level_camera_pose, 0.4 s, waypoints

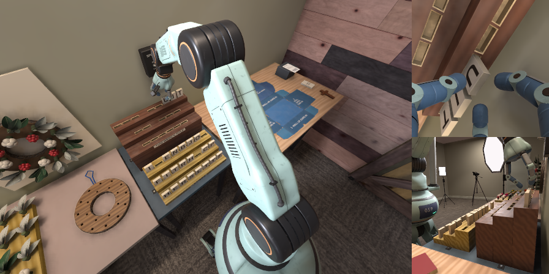R -212 519 658, -23 93 29, -59 -37 72, 35, tips 0 -25 147, 22 13 147, -22 13 147. Base. Camera 790, 0 80 59, 100 0 0
R447630414477593529441463572035t500500500i500500500m500500500 B500500500

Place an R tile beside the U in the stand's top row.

R456639379483596522439472574035
